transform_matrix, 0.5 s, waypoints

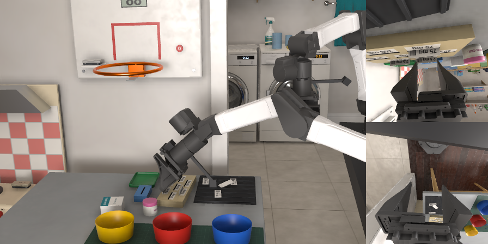R 267 -59 200, -4 -2 -100, -3 100 -2, 75. L 711 143 40, 74 1 -67, 0 100 1, 49. Camera 335 1395 603, 23 -93 -27, -97 -24 -3
right matrix: -0.999 -0.026 -0.035 0.267 -0.025 0.999 -0.019 -0.059 0.036 -0.018 -0.999 0.200; gripper: 0.075
left matrix: -0.668 0.000 0.744 0.711 0.005 1.000 0.005 0.143 -0.744 0.008 -0.668 0.040; gripper: 0.049

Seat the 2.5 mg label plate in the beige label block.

right matrix: -0.999 -0.027 -0.035 0.268 -0.026 0.999 -0.019 -0.059 0.036 -0.018 -0.999 0.200
left matrix: -0.667 -0.001 0.745 0.713 0.010 1.000 0.011 0.143 -0.745 0.015 -0.667 0.040; gripper: 0.039
